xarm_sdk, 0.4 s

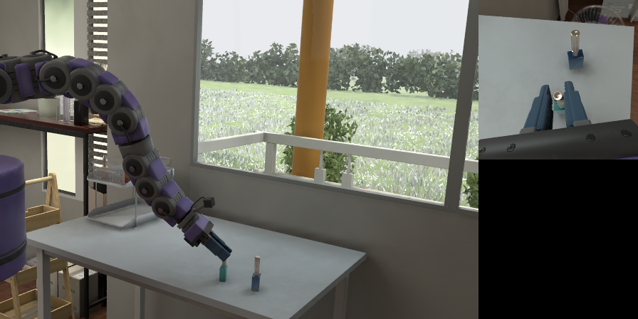R 41 -694 79, -24 -74 -63, -95 31 0, 21. Base. Camera -1369 -445 617, 96 -19 -18, -18 -98 5
arm.set_servo_cartesian([40.9, -693.8, 79.5, -179.8, -50.7, -108.0])
arm.set_gripper_position(187)
base.move(0.0, 0.0, 0.0)

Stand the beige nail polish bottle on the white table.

arm.set_servo_cartesian([43.0, -688.5, 93.3, -179.6, -50.8, -108.2])
base.move(-0.1, 0.1, 0.0)
